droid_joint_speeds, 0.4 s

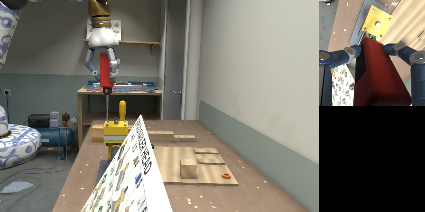R joints -12 14 -40 86 15 79 -25, 515 -135 337, 11 5 -99, 99 -8 11, 41, tips 0 -26 146, 26 15 146, -25 15 146. Torso joints 573. Base. Camera 559 -982 400, 15 97 -18, 99 -14 3

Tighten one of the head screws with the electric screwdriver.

[-0.03, -0.03, 0.00, 0.08, -0.03, -0.08, 0.01, 0.82, 0.000, 0.000, 0.000, 0.000, 0.000, 0.000, 0.000, 0.000, 0.000, 0.000, 0.000, 0.000, 0.000]
